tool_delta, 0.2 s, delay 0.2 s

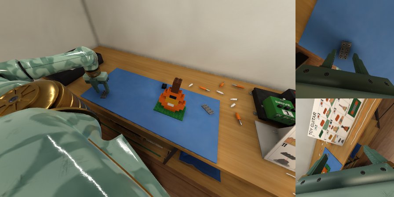R 456 164 -171, 34 74 57, 27 51 -82, 110. L -271 418 425, 0 100 0, 100 0 -4, 51. Base. Head 47 49. Camera 462, 0 75 66, 100 0 0

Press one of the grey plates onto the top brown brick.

R500500500 L501501522500500500500
